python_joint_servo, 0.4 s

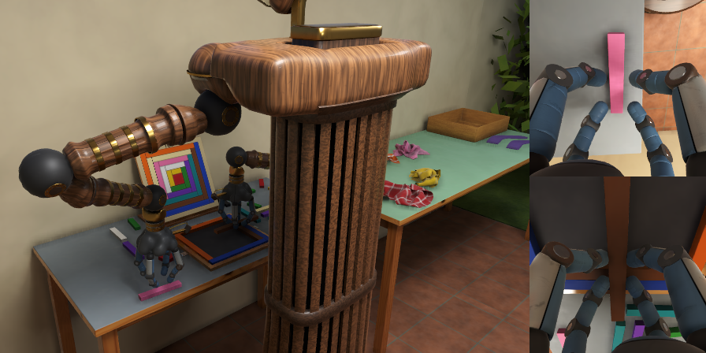R joints 60 39 -112 124 37 -104 113, 432 -89 858, 1 0 -100, 71 -71 1, 37, tips 0 -28 178, 27 1 178, 0 28 178, -28 -1 178. L joints 88 84 -145 142 39 -65 108, 274 354 862, 0 0 -100, -78 -63 0, 47, tips 0 34 179, 34 0 179, 0 -33 179, -34 0 179. Torso joints 453. Base. Camera -905 949 1715, 70 -62 -36, -66 -75 1
right.servo_j([1.051, 0.688, -1.955, 2.165, 0.643, -1.807, 1.966])
right.gripper.move(0.037)
right.move_thumb(0.000, -0.028, 0.178)
right.move_index(0.027, 0.001, 0.178)
right.move_middle(0.000, 0.028, 0.178)
right.move_ring(-0.028, -0.001, 0.178)
left.servo_j([1.536, 1.465, -2.536, 2.474, 0.673, -1.131, 1.888])
left.gripper.move(0.047)
left.move_thumb(0.000, 0.034, 0.179)
left.move_index(0.034, 0.000, 0.179)
left.move_middle(0.000, -0.033, 0.179)
left.move_ring(-0.034, 0.000, 0.179)
torso.move(0.453)
base.move(0.000, 0.000, 0.000)

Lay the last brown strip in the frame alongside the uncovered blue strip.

right.servo_j([0.857, 0.658, -2.003, 2.195, 0.608, -1.827, 2.204])
right.gripper.move(0.021)
right.move_thumb(0.000, -0.026, 0.177)
right.move_index(0.023, -0.002, 0.177)
right.move_middle(-0.002, 0.025, 0.177)
right.move_ring(-0.024, 0.002, 0.177)
left.servo_j([1.536, 1.466, -2.535, 2.476, 0.674, -1.132, 1.889])
